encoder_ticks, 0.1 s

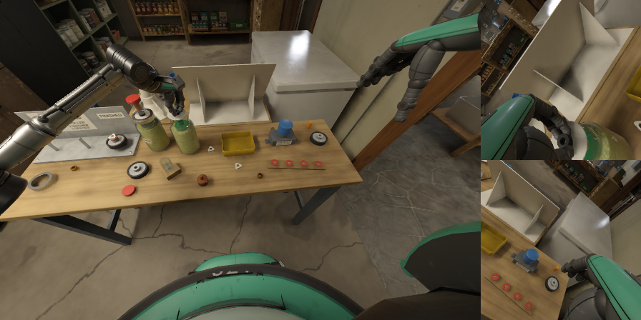R joints 23 73 20 135 78 -101 38, 376 -313 380, 0 0 -100, 100 0 0, 96, tips 15 -12 123, 21 106 124, 4 106 125, -13 107 122, -28 104 102. L joints 68 40 -57 90 49 -71 20, 616 166 202, 4 11 -99, -94 35 0, 13, tips 15 -32 125, 24 -60 126, 6 -61 126, -11 -43 56, -22 -42 51. Torso joints 272. Base. Camera 118 -8 556, 59 -7 -81, -10 -99 1
2309,2873,2274,3583,2933,897,2478,96,15,-12,123,21,106,124,4,106,125,-13,107,122,-28,104,102,2818,2501,1395,3076,2611,1243,2279,13,15,-32,125,24,-60,126,6,-61,126,-11,-43,56,-22,-42,51,272,0,0,2048

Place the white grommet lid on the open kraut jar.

2309,2873,2274,3583,2933,897,2478,96,15,-12,123,21,106,124,4,106,125,-13,107,122,-28,104,102,2812,2503,1393,3077,2607,1249,2281,0,16,-46,121,22,-53,123,6,-54,123,-11,-43,56,-22,-42,51,272,0,0,2048
